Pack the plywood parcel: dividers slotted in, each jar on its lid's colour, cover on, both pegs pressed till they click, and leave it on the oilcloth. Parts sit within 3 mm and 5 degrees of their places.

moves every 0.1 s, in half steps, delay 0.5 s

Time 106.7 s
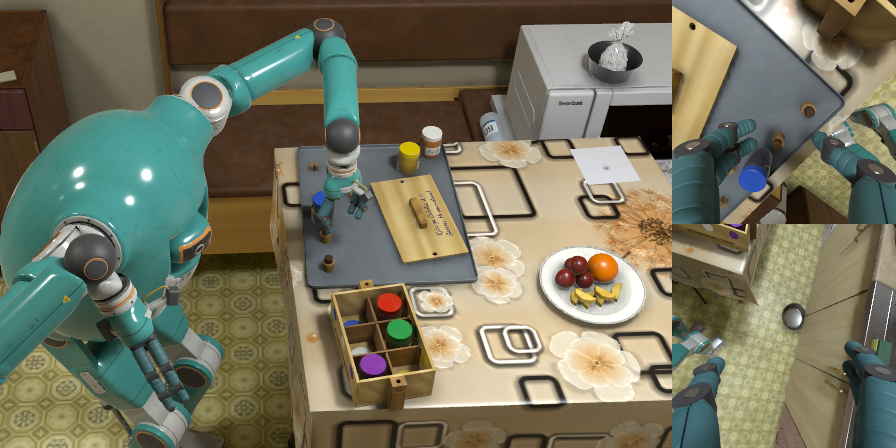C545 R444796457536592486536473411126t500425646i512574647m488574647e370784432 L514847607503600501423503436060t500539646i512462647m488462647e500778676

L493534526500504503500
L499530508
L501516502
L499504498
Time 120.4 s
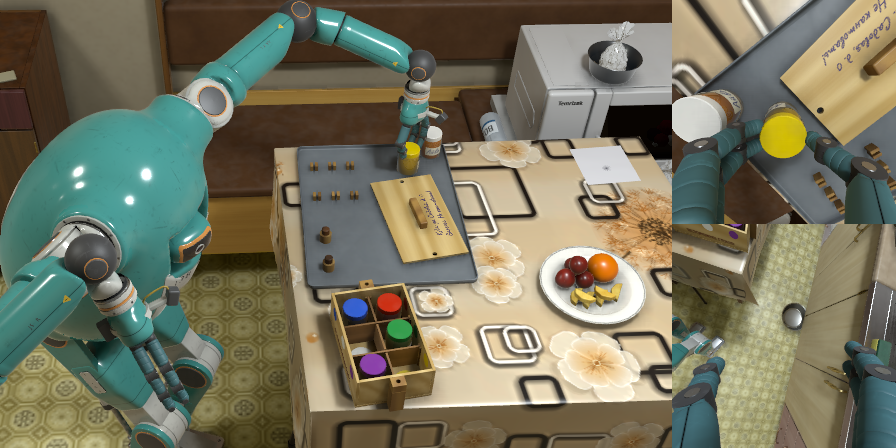C545 R444796457536592486536473411126t500425646i512574647m488574647e370783432 L560860676499600498445498416042t500530645i512471646m488471646e489779685

hold
hold
hold
L500472500
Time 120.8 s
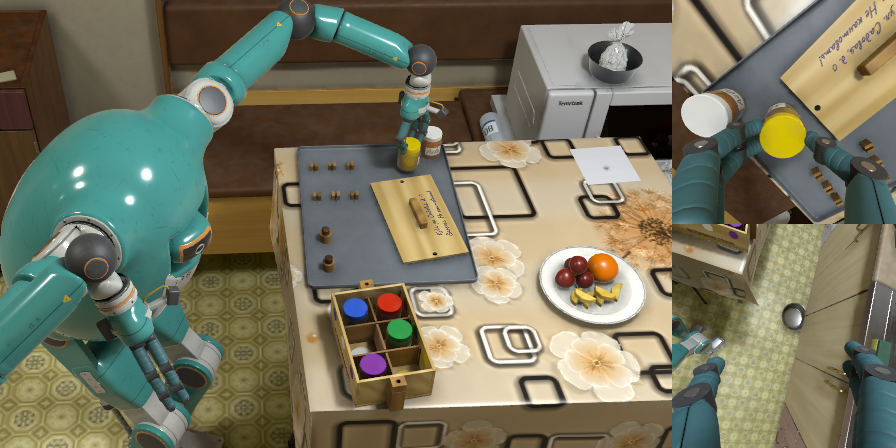C545 R444796457536592486536473411126t500425646i512574647m488574647e370783432 L560854676499600498445498416042t500530645i512471646m488471647e488777685

L500444497500498500500
L499420483500490500500
L497410461500482500500
L496422434500474500500
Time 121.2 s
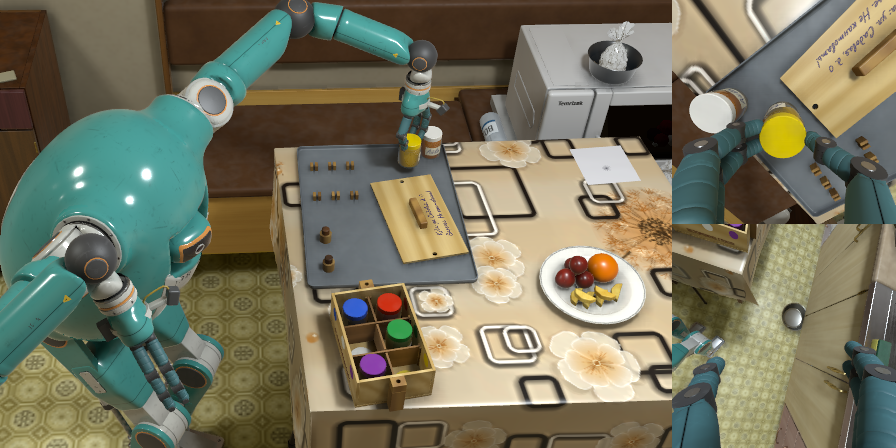C545 R444796457536592486536473411126t500425646i512574647m488574647e370783432 L560853676499600498445498416042t500530645i512471646m488471647e488776685

L493446411500468500500
L494472395500466500500
L494488390498468501500
L496496388498470501500
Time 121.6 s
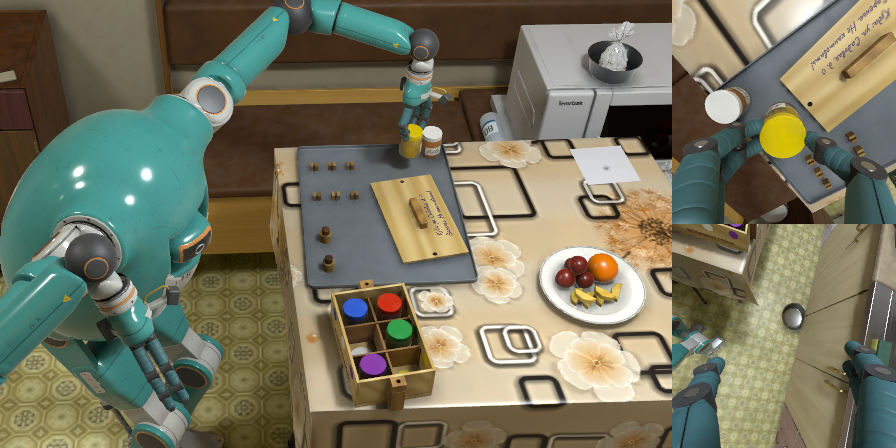C545 R444796457536592486536473411126t500425646i512574647m488574647e370783432 L560840674500600497450498414042t500530645i512471646m488471647e486773685

L496498388500472500500e539510472
L493498388500472500500e542508466
L493498388498470501500e547512460
L494498390498470501500
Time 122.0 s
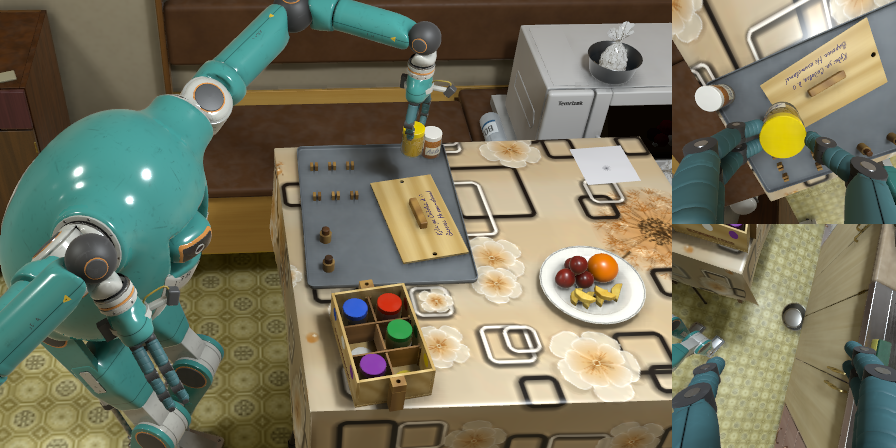C545 R444796457536592486536473411126t500425646i512574647m488574647e370783432 L558830650500600497474497403042t500530645i512471646m488471647e490773683

L493498388500472500500
L493496388500472500500
L493498388500470500500
L494498390500470500500
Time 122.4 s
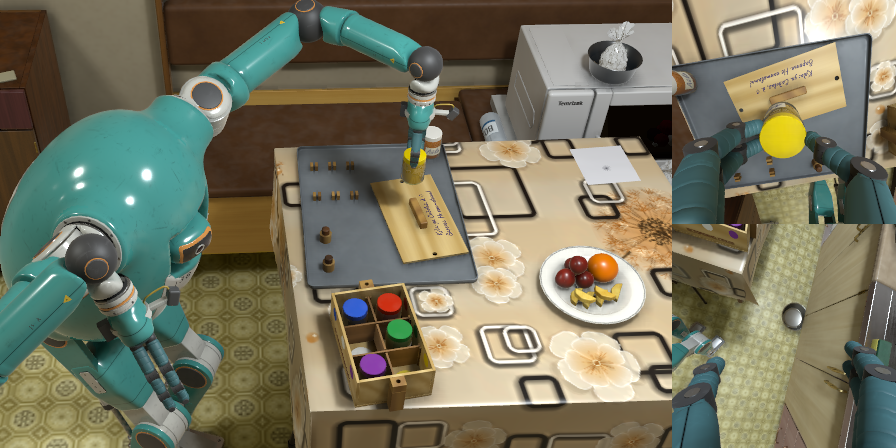C545 R444796457536592486536473411126t500425646i512574647m488574647e370784432 L557830626501600497496497400042t500530645i512471646m488471647e499776675

L494498390500472500500
L493498388499472498500e541502416
L493498388499470498500e536500413
L494496390500470500500e530504410
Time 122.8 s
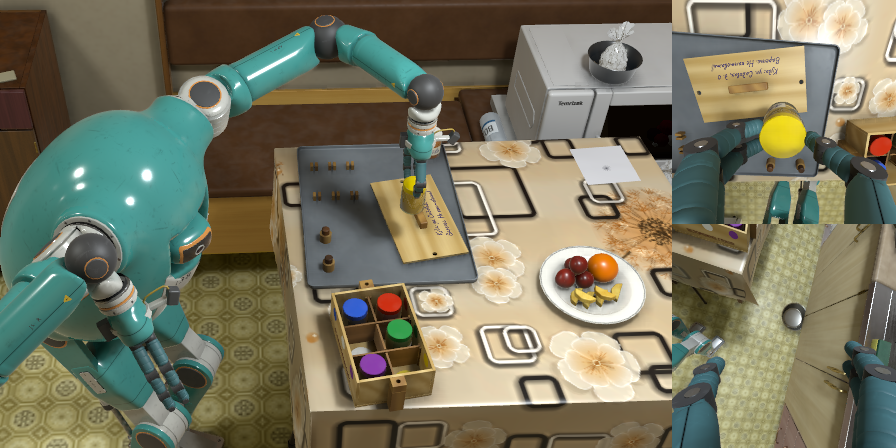C545 R444796457536592486536473411126t500425646i512574647m488574647e370784432 L555830601501600497518497402042t500530645i512471646m488471647e511779662

L494498390500472500500e525504403
L494498390499472498500e519498401
L494498390499472498500
L493498388500472500500
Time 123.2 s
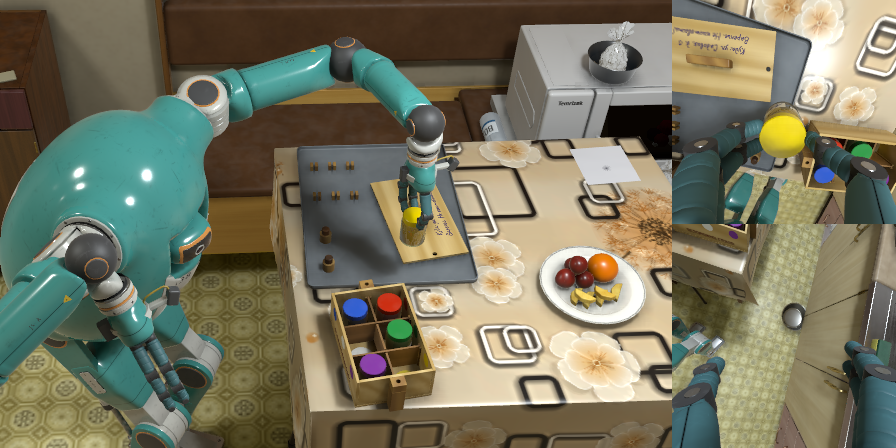C545 R444796457536592486536473411126t500425646i512574647m488574647e370783432 L554830576502600497539497408042t500530645i512471646m488471647e520781644

L493496388500472500500
L494498390499472498500
L493498391499470498500
L492504397500470500500
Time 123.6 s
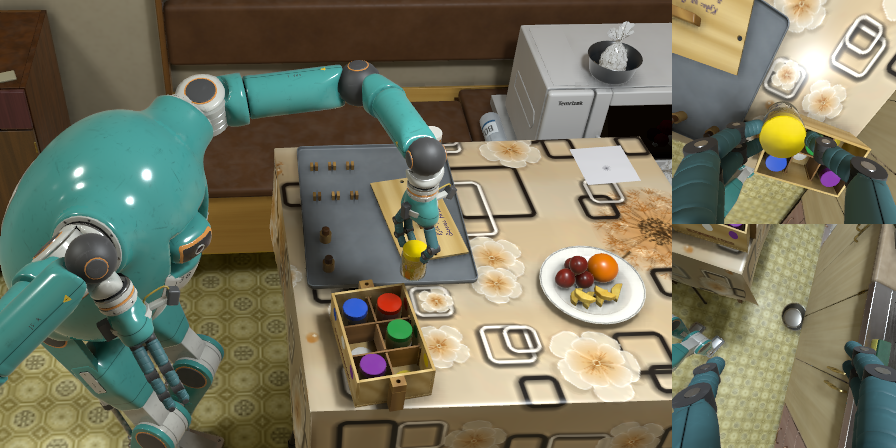C545 R444796457536592486536473411126t500425646i512574647m488574647e370783432 L553830555502600498556497417042t500530645i512471646m488471647e524781622

L495510410500474500500
L498520446499482498500
L499528480499488498500
L503526500
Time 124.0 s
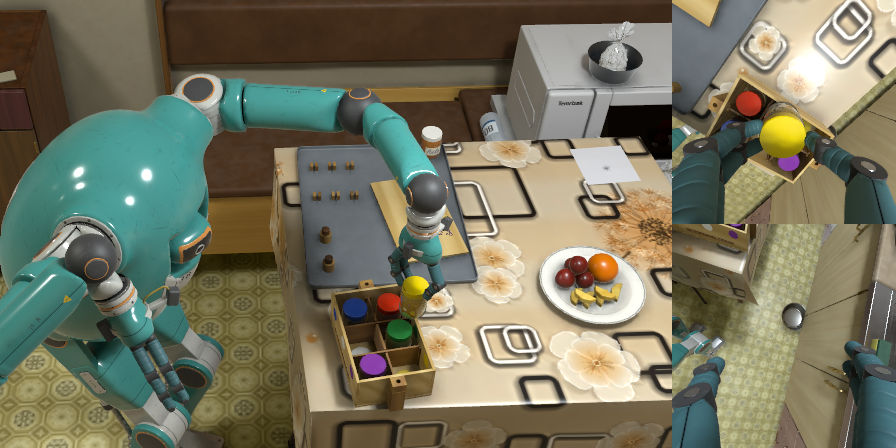C545 R444796457536592486536473411126t500425646i512574647m488574647e370783432 L551830530502600498572497431042t500530645i512471646m488471647e521781596

L501518502
hold
L499500498
hold
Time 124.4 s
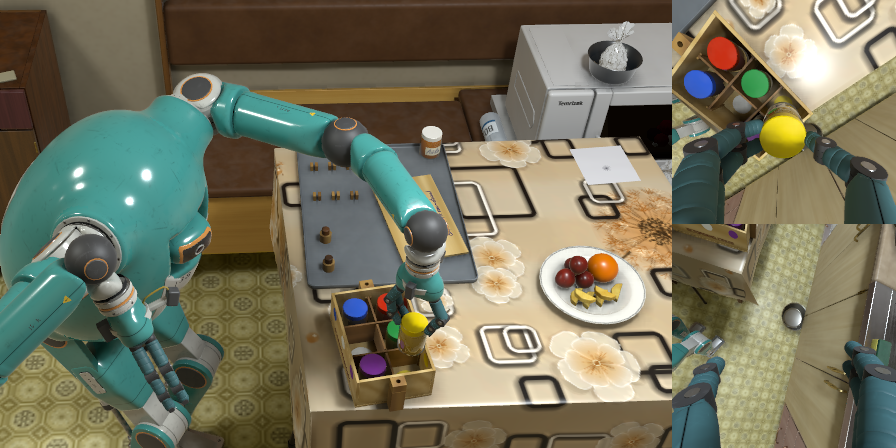C545 R444796456536592486536473411126t500425646i512574647m488574647e370783432 L550835514502600499584497445042t500530645i512471646m488471647e515783581

hold
L498512501
L497528502
L497546502
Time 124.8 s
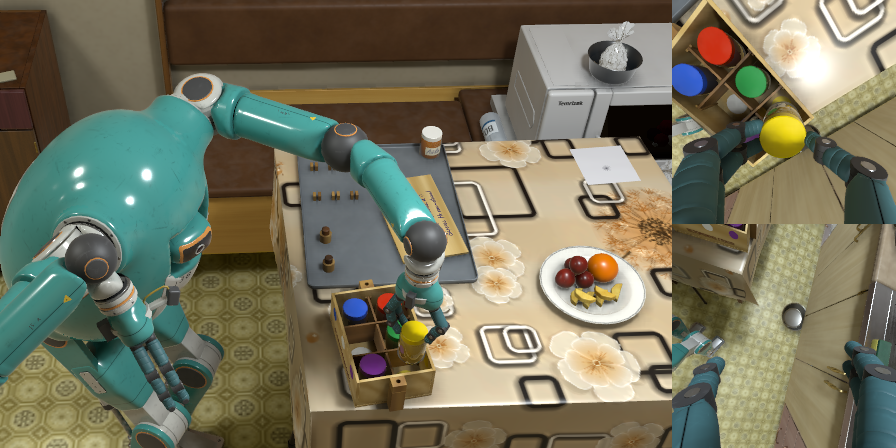C545 R444796457536592486536473411126t500425646i512574647m488574647e370783432 L550838514502600499584497446042t500530645i512471646m488471647e516784582

L498556501
L499558498
L500552500
L500536500
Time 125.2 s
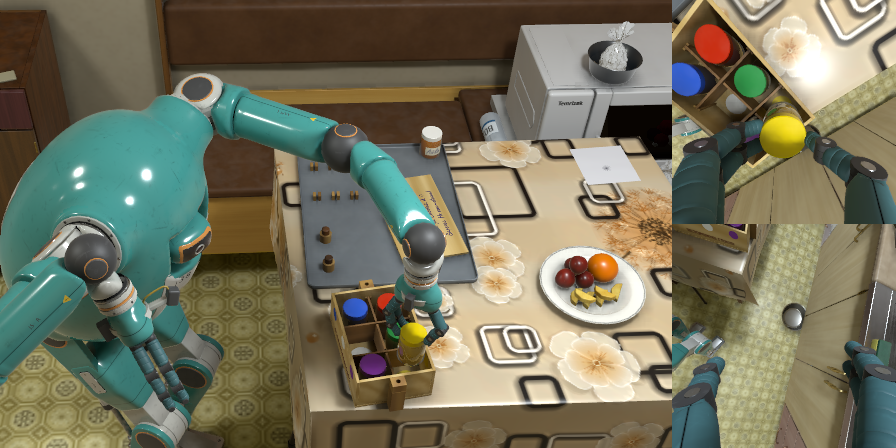C545 R444796457536592486536473411126t500425646i512574647m488574647e370784432 L550841514503600499584497445042t500530645i512471646m488471647e516786582

L500522500
L500514500
L500514500t500479493i500516496m500516495
L500508500t500493498i500506499m500506499
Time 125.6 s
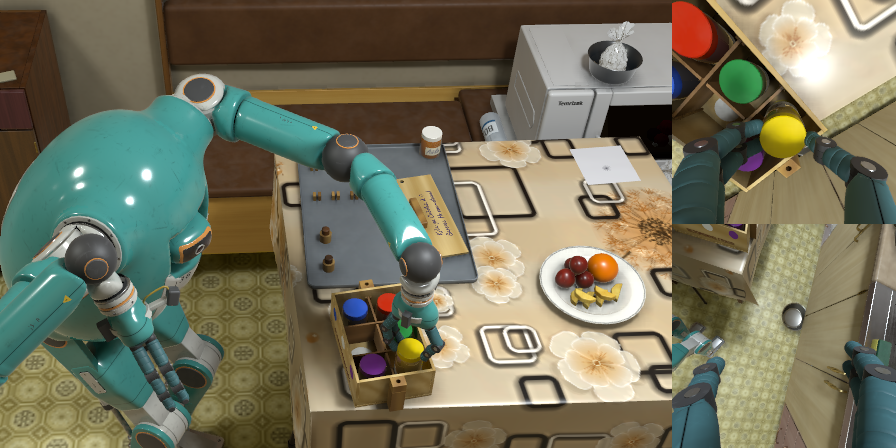C545 R444796457536592486536473411126t500425646i512574647m488574647e370784432 L550855514502600499584497445042t500530645i512471646m488471647e516793582

L500500500t500501500i500499500m500499500
L500490500t500502500i500498500m500498500
L500482500t500502500i500498500m500498500
L500478500
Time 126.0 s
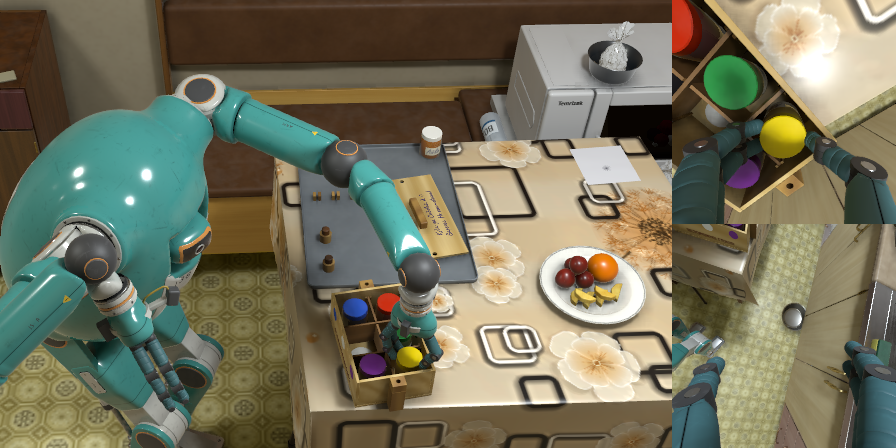C545 R444796457536592486536473411126t500425646i512574647m488574647e370784432 L550859514502600499584497445042t500530645i512470646m488471647e516795582

L498484501m500498500
L498492501i500499500
Lm500499500
hold
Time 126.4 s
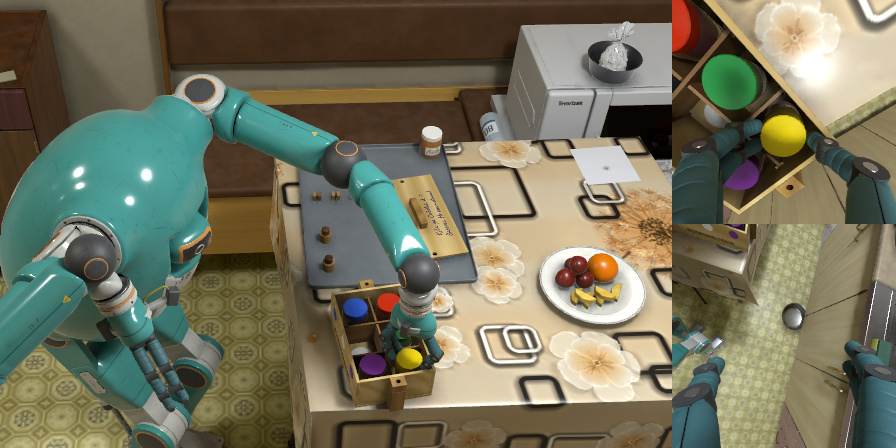C545 R444796457536592486536473411126t500425646i512574647m488574647e370783432 L550856514503600499584497445048t500533645i512468646m488468647e516794582

hold
L501476502
L502456512t500505500i500496500m500496500
L506456543500506500500t500506500i500494500m500495500
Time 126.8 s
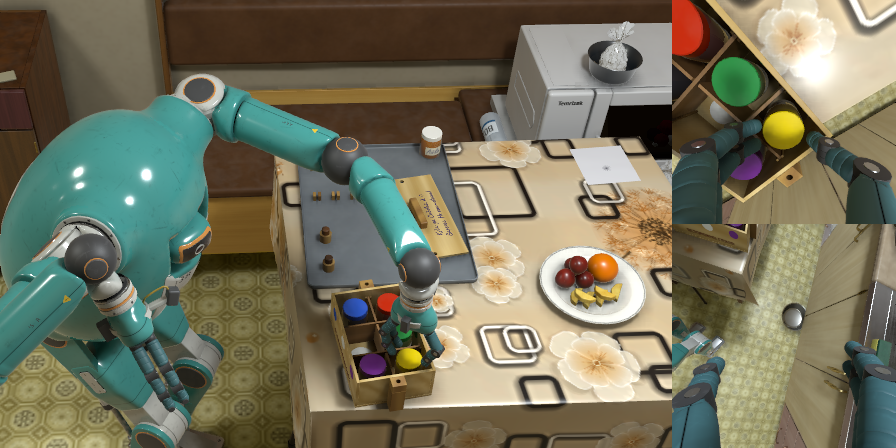C545 R444796457536592486536473411126t500425646i512574647m488574647e370784432 L550855514503600499584497445049t500533645i512467646m488467647e516793582

L509472579500512500500m500495500
L513486600500514500500
L515496606500514500500
L515500606501512502500
L514500604501512502500
L514500604500514500500
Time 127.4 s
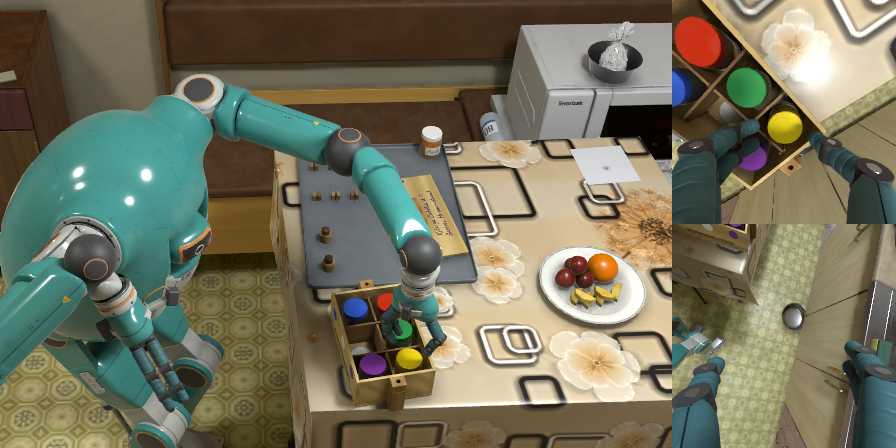C545 R444796456536592486536473411126t500425646i512574647m488574647e370784432 L551846523503600498581497442058t500538645i512463646m488463647e521789593

L515500606500514500500
L515500606501512502500
L514500604501512502500
L514500604500512500500
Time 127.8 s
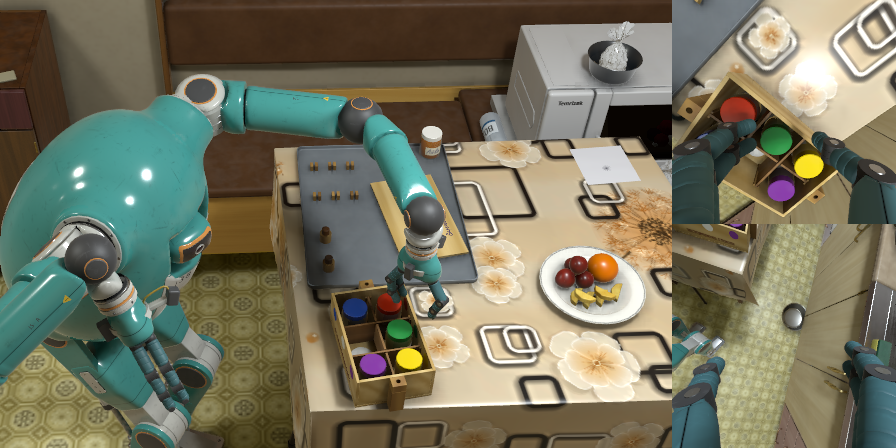C545 R444796457536592486536473411126t500425646i512574647m488574647e370784432 L554846544503600498576497435060t500539645i512462646m488462647e524788617

L515500606500512500500
L515500606501514502500
L514500604501514502500
L514500604500512500500
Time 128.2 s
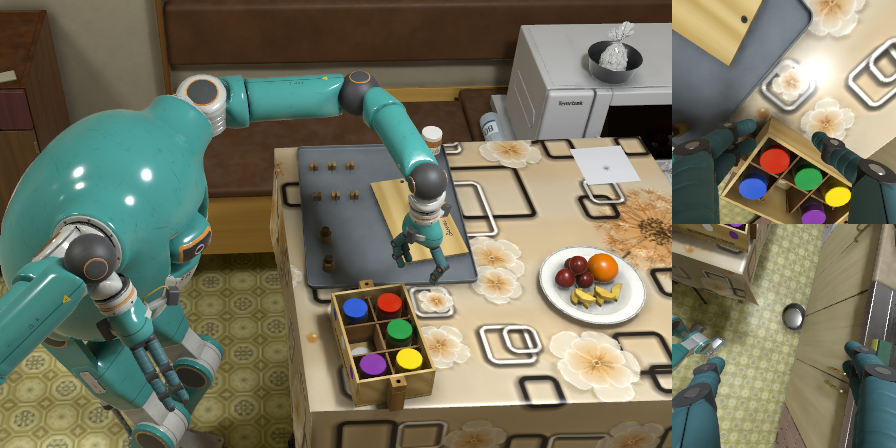C545 R444796457536592486536473411126t500425646i512574647m488574647e370784432 L558846570503600498568497427060t500539645i512462646m488462647e522787638

L514500604500512500500
L515500606500512500500e462482555
L515500606500512500500e461482551
L515500606500512500500e464486544
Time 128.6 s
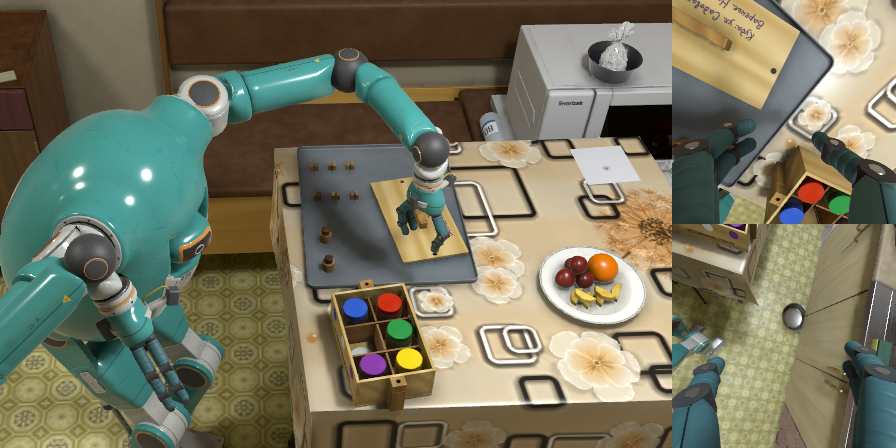C545 R444796457536592486536473411126t500425646i512574647m488574647e370784432 L560846590503600498561497421060t500539645i512462646m488462647e515786655

L514500604500514500500
L514500604500514500500
L515500606500512500500
L516498604500512500500
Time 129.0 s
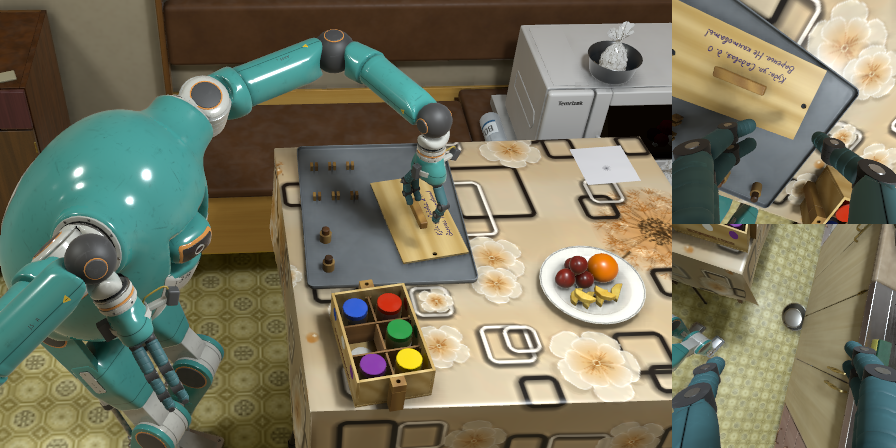C545 R444796457536592486536473411126t500425646i512574647m488574647e370784432 L564846617503600497553497415060t500539645i512462646m488462647e507782668

L514500604502514499500
L514500604502514499500
L515500606500512500500
L515500606500512500500
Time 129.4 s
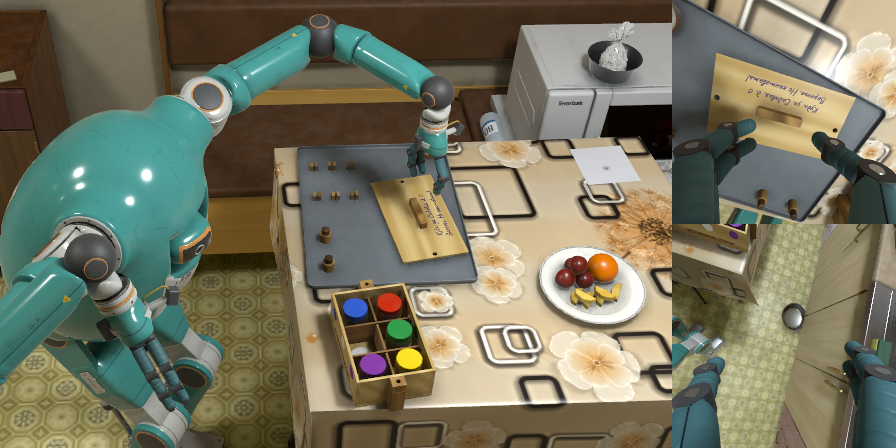C545 R444796457536592486536473411126t500425646i512574647m488574647e370784432 L567846637502600497545496411060t500539645i512462646m488462647e500780676

L514500604502514499500
L514502604503516500500
L514508598501516502500
L511522575500512500500
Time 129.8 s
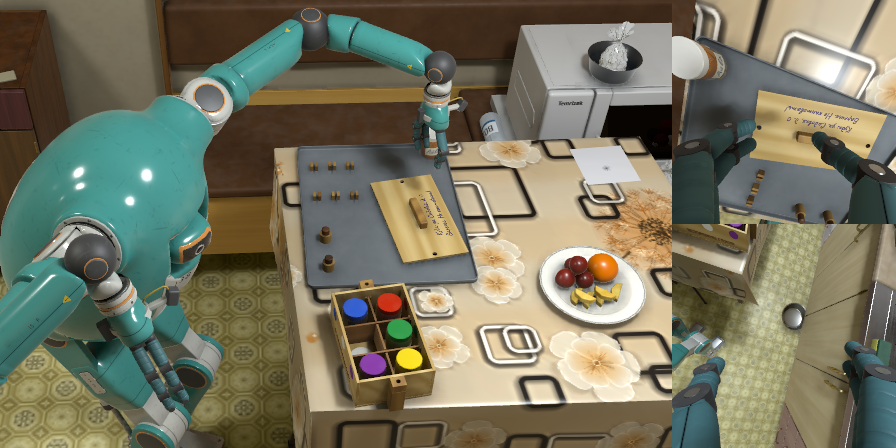C545 R444796457536592486536473411126t500425646i512574647m488574647e370784432 L570846661502600497536497407060t500539645i512462646m488462647e496780679

L506532546502508499500
L503534523
L501526507
L500516500
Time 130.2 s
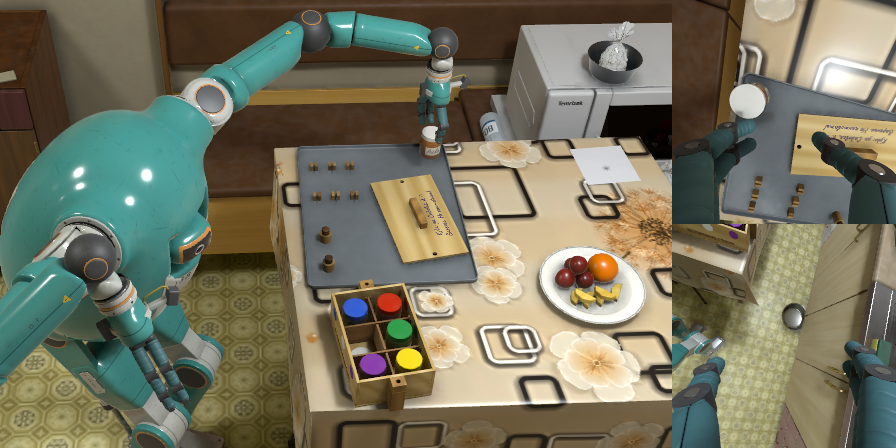C545 R444796457536592486536473411126t500425646i512574647m488574647e370784432 L573847686501600497524497403060t500539645i512462646m488462647e499784677

hold
hold
hold
L503510500
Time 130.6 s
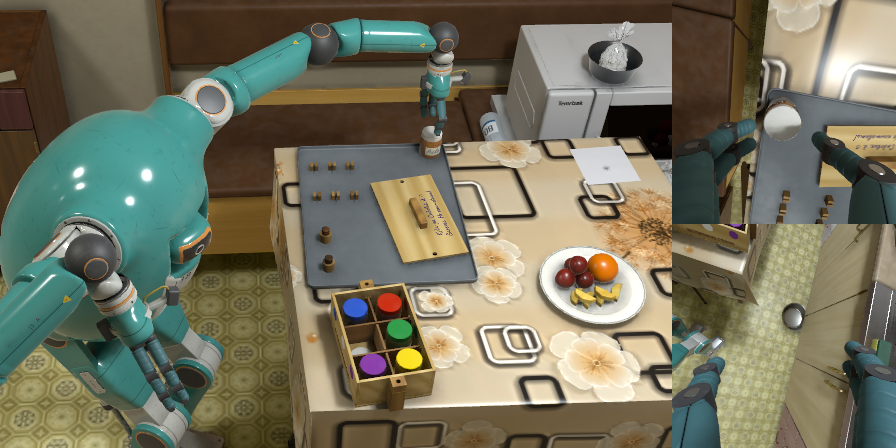C545 R444796457536592486536473411126t500425646i512574647m488574647e370784432 L574853693501600497521497402060t500539645i512462646m488462647e502788675

L504522499
L502526499
L500524500
hold
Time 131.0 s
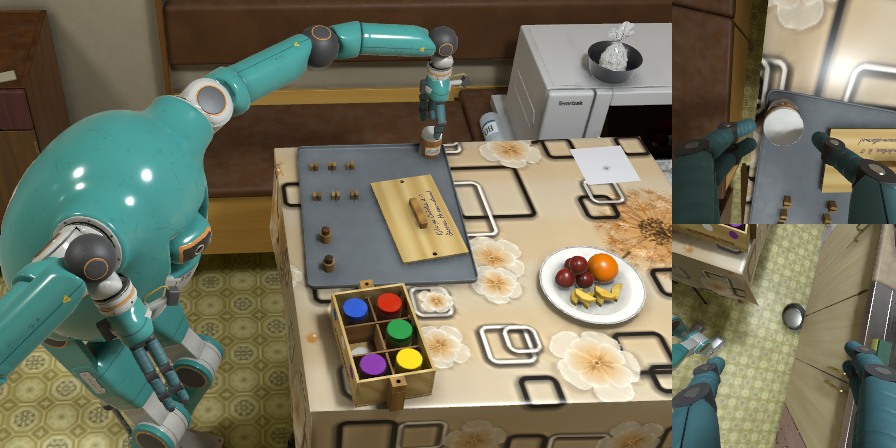C545 R444796457536592486536473411126t500425646i512574647m488574647e370784432 L574854693501600498521497402060t500539645i512462646m488462647e501788675

L500504500
Lt500496500i500504500m500504500
Lt500495500i500505500m500505500
Lm500505500
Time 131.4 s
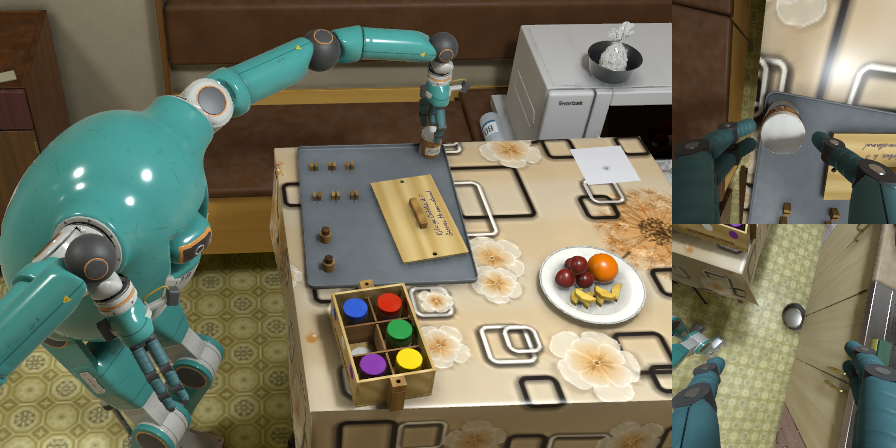C545 R444796457536592486536473411126t500425646i512574647m488574647e370784432 L575859693501600498521497402060t500539645i512462646m488462647e502791674

Lt500495500i500505500m500505500
Lt500495500i500505500m500505500
Li500505500m500505500
Lt500501500i500505500m500505500
Lt500495499i500504499m500504499
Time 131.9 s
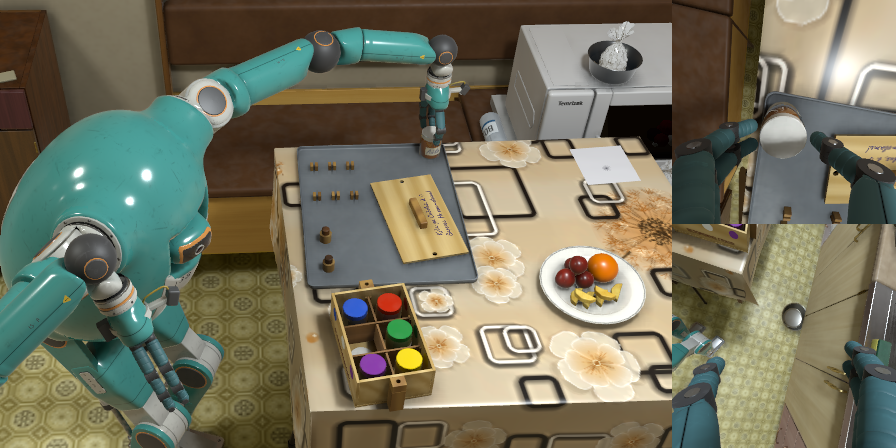C545 R444796457536592486536473411126t500425646i512574647m488574647e370784432 L575860693501600498521497402053t500536645i512465646m488465647e502791674

Lt500483496i500511498m500511497
Lt500473491i500517495m500518494
L502496499t500472490i500519494m500520494
L500484500t500472490i500521494m500522494
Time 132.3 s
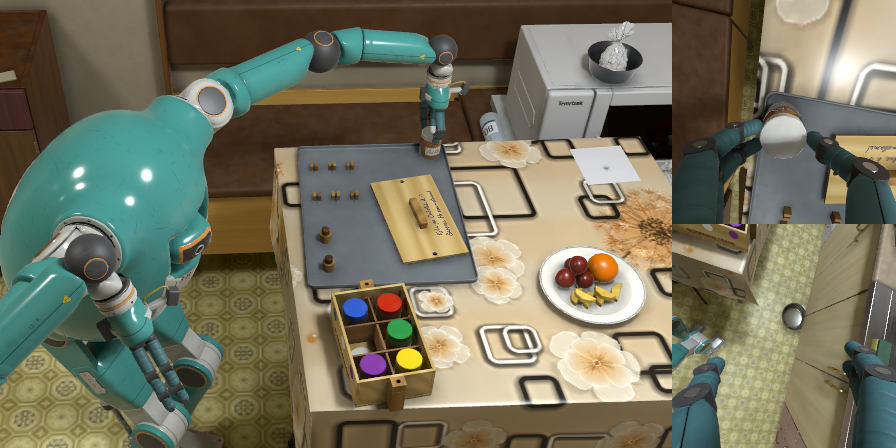C545 R444796457536592486536473411126t500425646i512574647m488574647e370784432 L575859693501600498521497402046t500533645i512470647m488470647e502791674

L500470500
L501464502
L500468500
hold
L500492500
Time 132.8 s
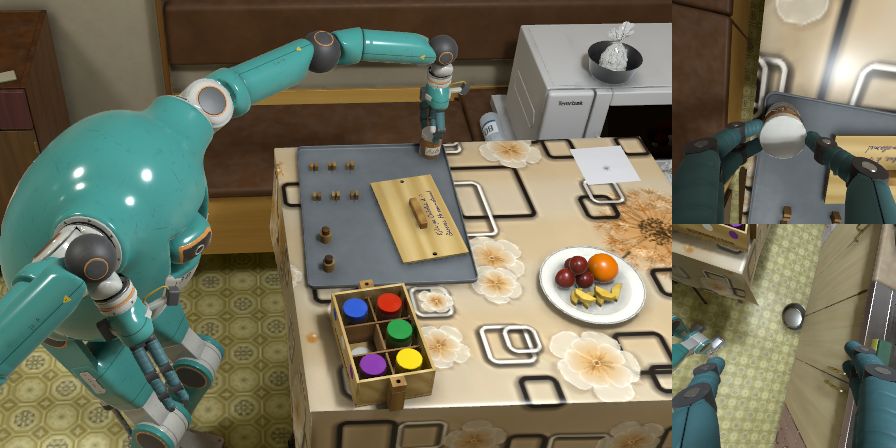C545 R444796457536592486536473411126t500425646i512574647m488574647e370784432 L575858693501600498521497402043t500530645i512470646m488471646e502791674

hold
hold
L499474498
L499446496
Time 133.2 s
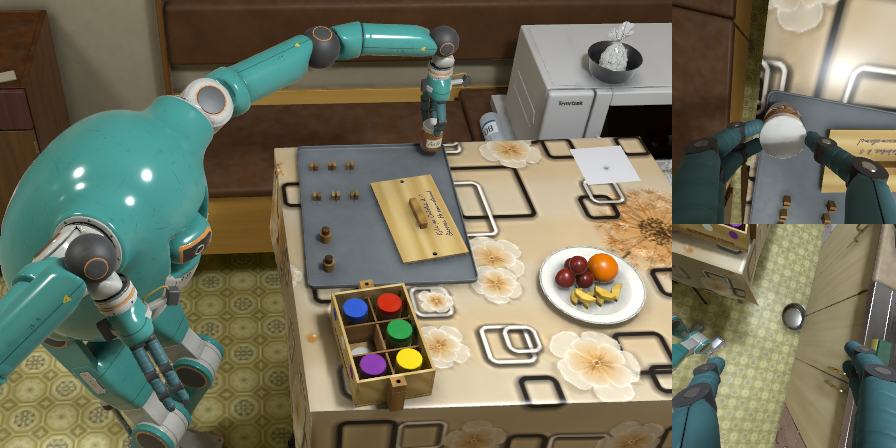C545 R444796457536592486536473411126t500425646i512574647m488574647e370784432 L575853693501600498521497402043t500530645i512470646m488471647e502788675

L496420485e489458506
L491410466e484452512
L483422440e469454519
L475444417
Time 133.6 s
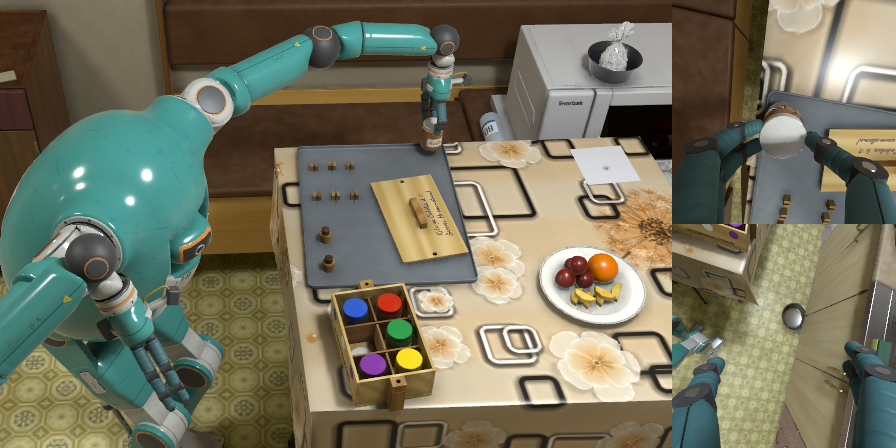C545 R444796457536592486536473411126t500425646i512574647m488574647e370784432 L575851693501600498521497402043t500530645i512470646m488471647e502788675

L471470403
L471486396
L470496394
L471496396
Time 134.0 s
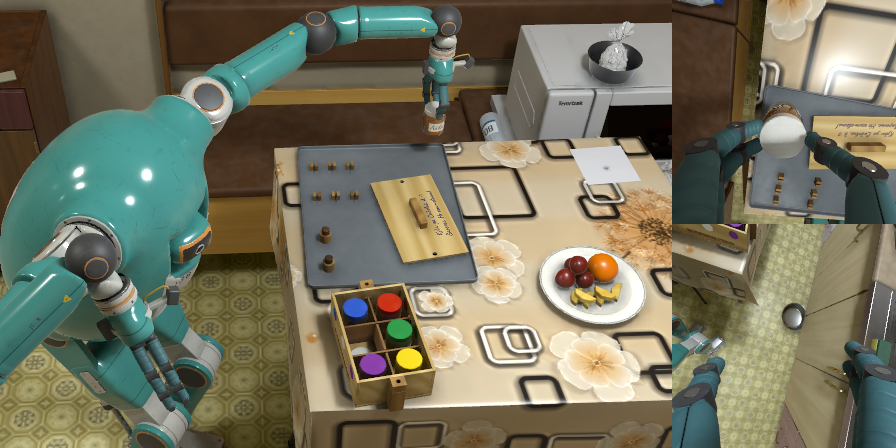C545 R444796457536592486536473411126t500425646i512574647m488574647e370784432 L572833683502600498521498402043t500530645i512470646m488471647e498778677

L470498394
L471498393
L471498393
L471496396
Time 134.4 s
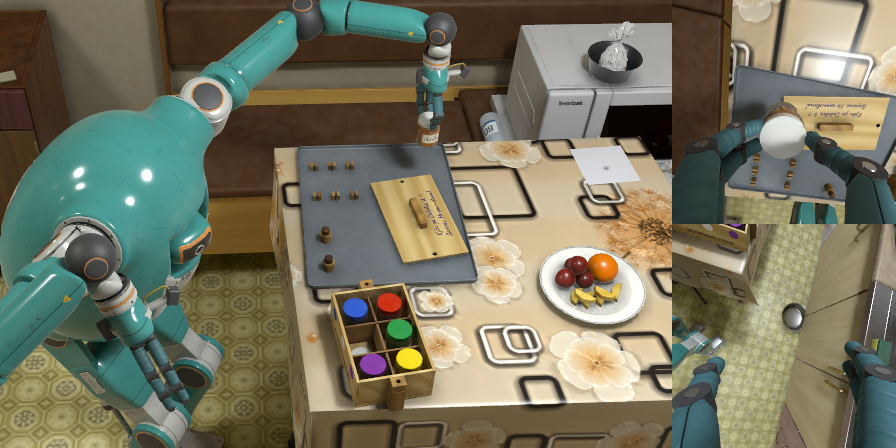C545 R444796457536592486536473411126t500425646i512574647m488574647e370784432 L566830660502600498521498402043t500530645i512470646m488471647e493774681

L471496396e527500476
L471498396
L471498396
L469498397
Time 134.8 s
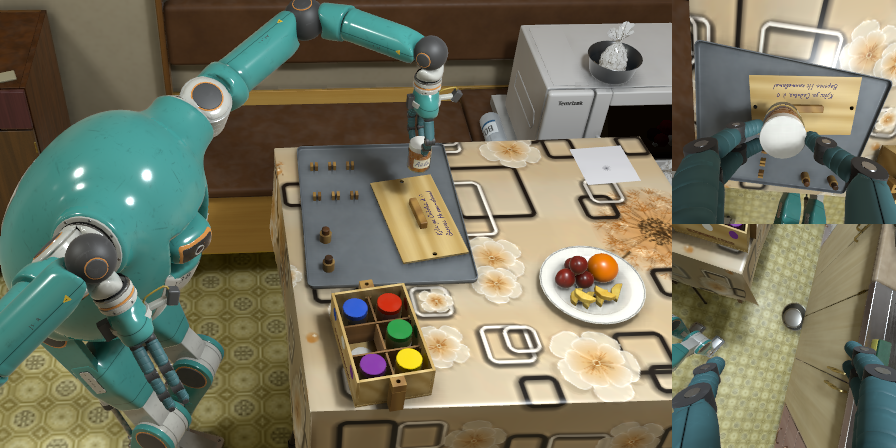C545 R444796457536592486536473411126t500425646i512574647m488574647e370784432 L559830637502600498521497402043t500530645i512470646m488471647e495774679

L471496396
L471496393
L470498394
L471498396e544504430
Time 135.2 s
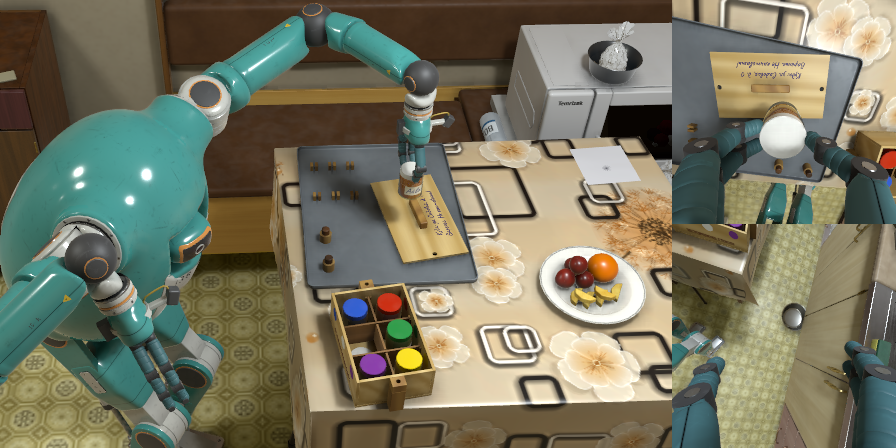C545 R444796457536592486536473411126t500425646i512574647m488574647e370783432 L553830613502600498521497402043t500530645i512470646m488471647e502776673

L471498396e542502424
L471496396500500500500e538502419
L471496396
L471496396
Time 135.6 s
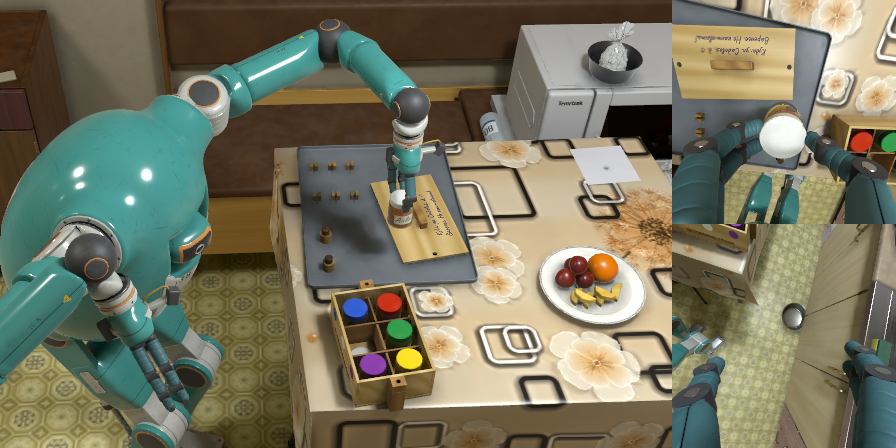C545 R444796457536592486536473411126t500425646i512574647m488574647e370783432 L546830590501600497521497402043t500530645i512470646m488471647e512779661

L469500397
L471498396
L471496396
L469498397
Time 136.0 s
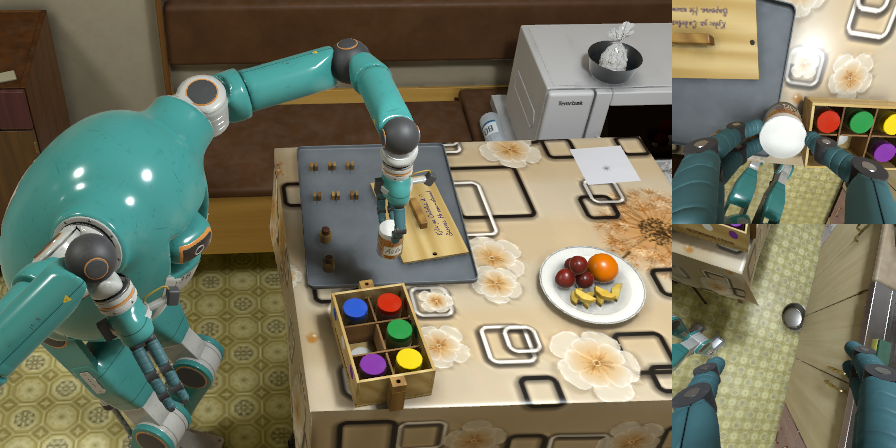C545 R444796457536592486536472411126t500425646i512574647m488574647e370783432 L540830569502600498521497402043t500530645i512470646m488471647e520779643

L470504401500500500500
L473512411
L485520446
L495526481
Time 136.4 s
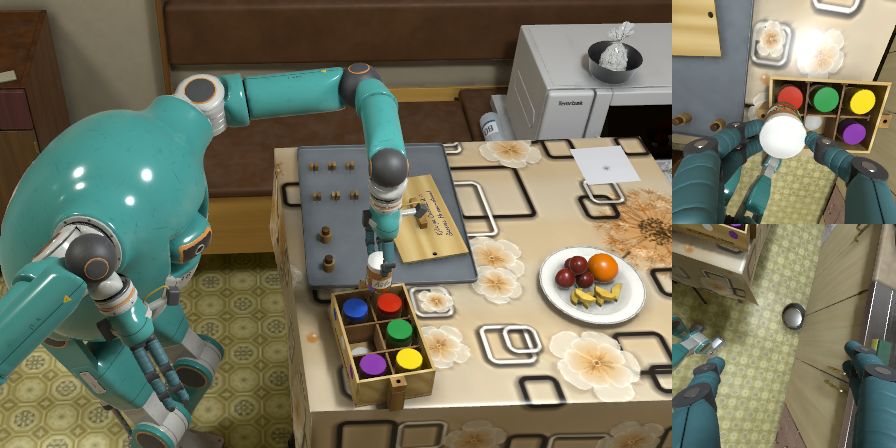C545 R444796457536592486536473411126t500425646i512574647m488574647e370783432 L533830543501600498521497402043t500530645i512470646m488471647e524781621

L500524500
L500516503
L501508502
hold
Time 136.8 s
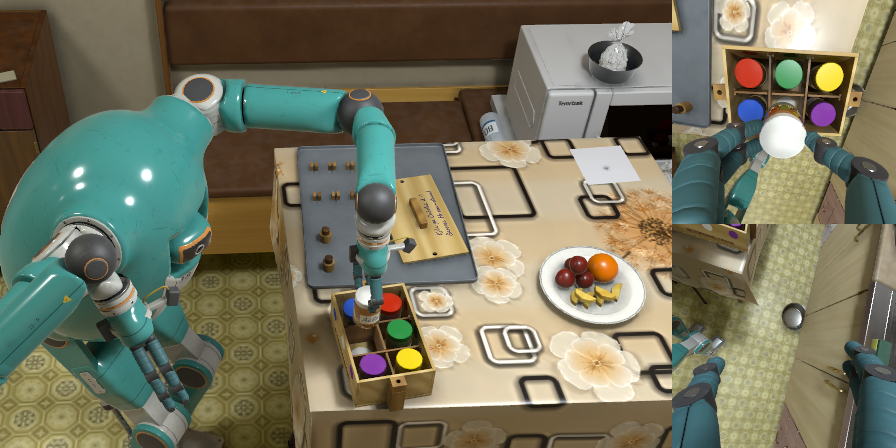C545 R444796456536592486536473411126t500425646i512574647m488574647e370783432 L528834528501600498521498402043t500530645i512470646m488471647e523782604

hold
hold
L497510500
L494528499501500502500
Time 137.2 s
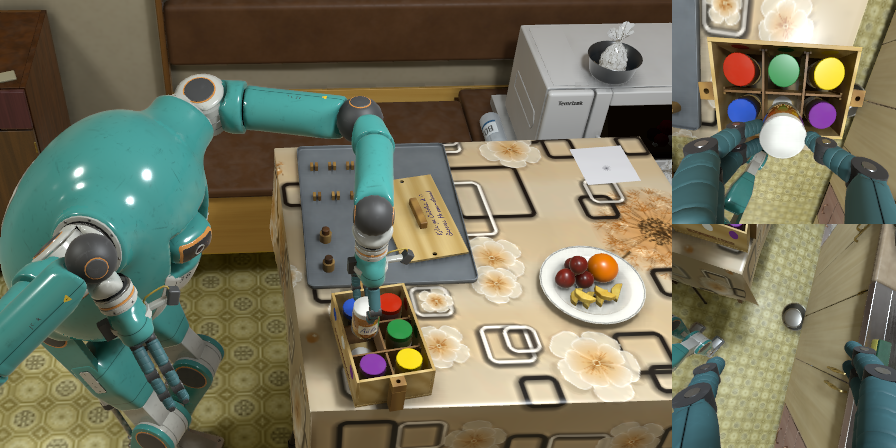C545 R444796457536592486536473411126t500425646i512574647m488574647e370784432 L528838528501600498521498402043t500530645i512470646m488471647e523785604

L496548501
L500556500
L500556500
L500550500
L500536500
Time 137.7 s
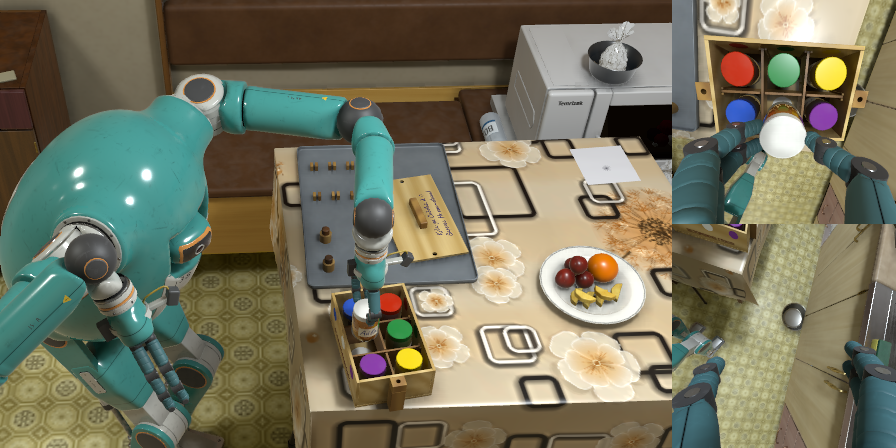C545 R444796457536592486536473411126t500425646i512574647m488574647e370784432 L527842528500600498521498402043t500530645i512470646m488471647e523786604

L500522500
L500514500e500500500
L498514501t500480494i500516496m500517496
L500506500t500493499i500506499m500506499
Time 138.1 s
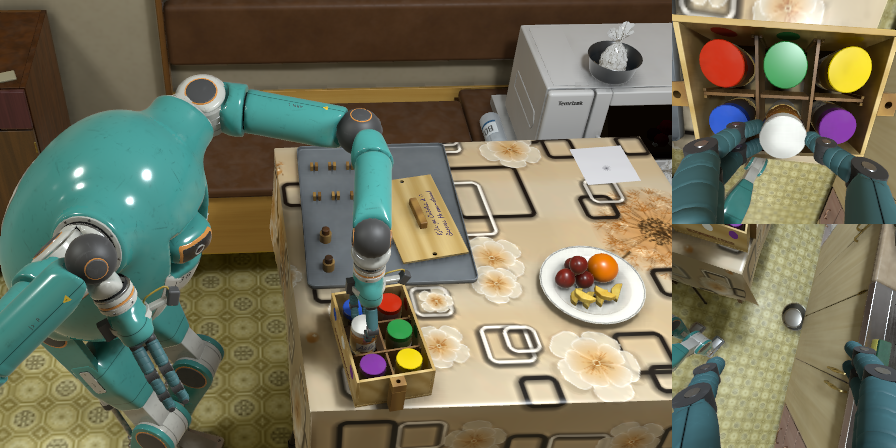C545 R444796457536592486536473411126t500425646i512574647m488574647e370784432 L528855528500600498521498402043t500530645i512470646m488471647e523793604

Lt500501500i500499500m500499500
L500488500t500502500i500498500m500498500
L500482500t500502500i500498500m500498500
L500480500
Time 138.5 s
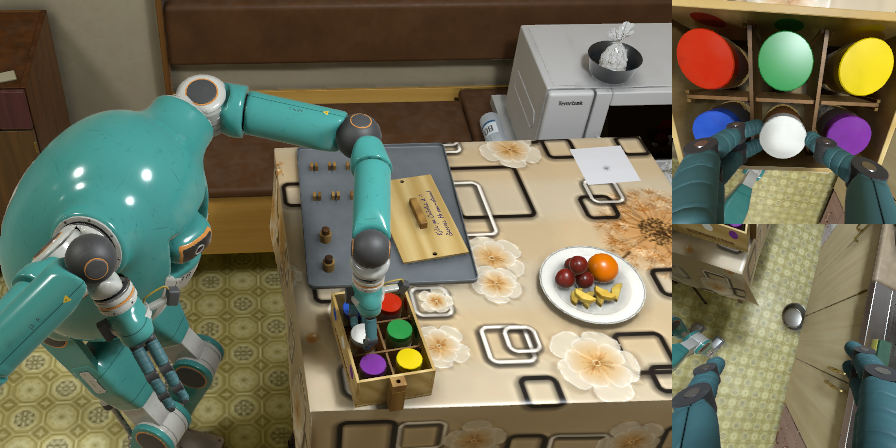C545 R444796457536592486536473411126t500425646i512574647m488574647e370784432 L528858528501600498521498402043t500530645i512470646m488470647e523795604

L498484501m500499500
L498490501
hold
hold
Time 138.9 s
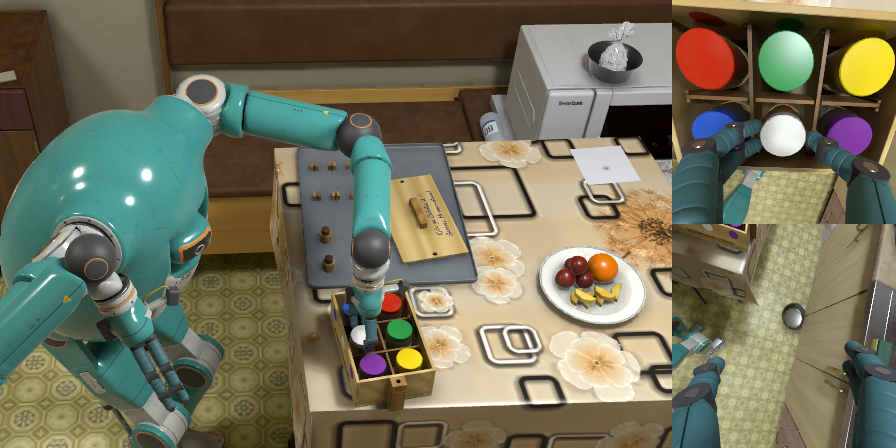C545 R444796457536592486536473411126t500425646i512574647m488574647e370784432 L528857528501600498521498402048t500533645i512468647m488468647e523794604

L500476500500498500500
L502456506500494500500t500496500i500504500m500505500
L511460537500480500500t500490500i500510500
L524480573502466499500t500495500i500505500m500506500
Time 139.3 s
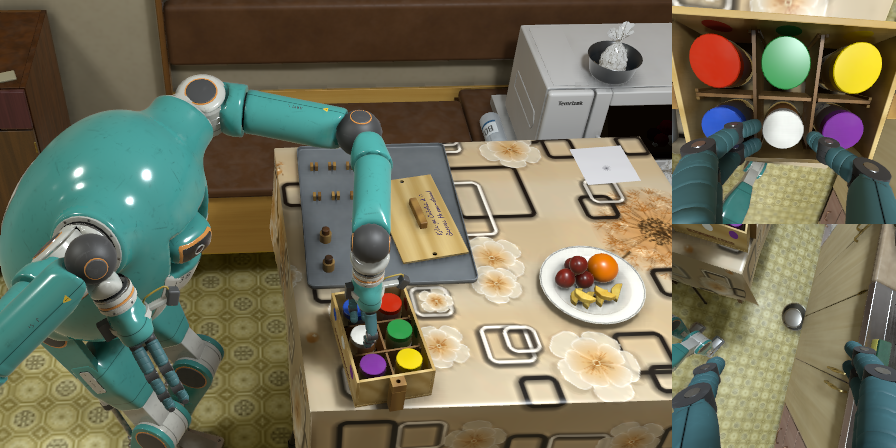C545 R444796457536592486536473411126t500425646i512574647m488574647e370784432 L527854528501600498521498402049t500533645i512468647m488467647e523793604

L532492592500462500500t500495500i500505500m500506500
L533498596500462500500t500499500i500501500m500502500
L533500599501462502500t500494499i500505499m500504499
L534500598501462502500t500498500i500503500m500503500
L534500598501462502500t500495499i500504499m500505499
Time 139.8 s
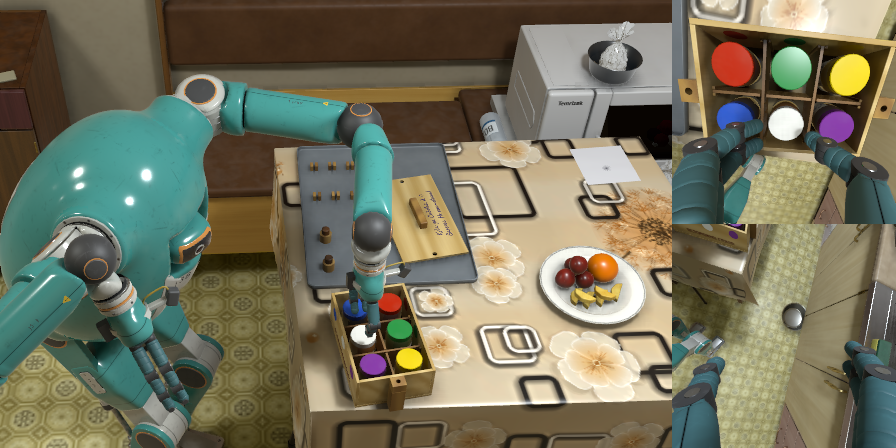C545 R444796456536592486536473411126t500425646i512574647m488574647e370784432 L530847536501600499535498406037t500527645i512474647m488472647e524789612

L533500596500462500500t500501500i500499500m500501500
L533500599500462500500i500499500
L533500599501462502500t500502501e472482574
L533500596501462502500
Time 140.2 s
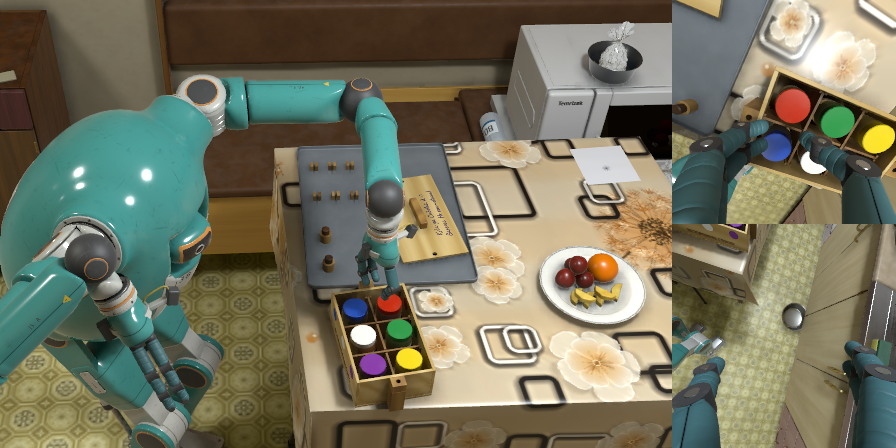C545 R444796457536592486536473411126t500425646i512574647m488574647e370784432 L537847555501600499558498418030t500523645i512477646m488476647e523788632

L534500598502460499500
L534500598502460499500
L534500598500462500500
L534500598500462500500
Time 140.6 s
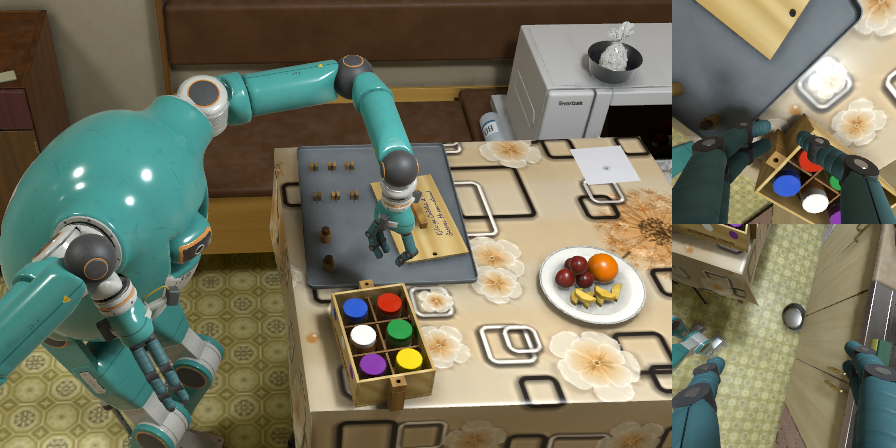C545 R444796457536592486536473411126t500425646i512574647m488574647e370784432 L545847580501600499581499442029t500523645i512478646m488478646e518785650

L533500596501462502500
L530500593501462502500
L530506589500462500500
L528520577502462499500
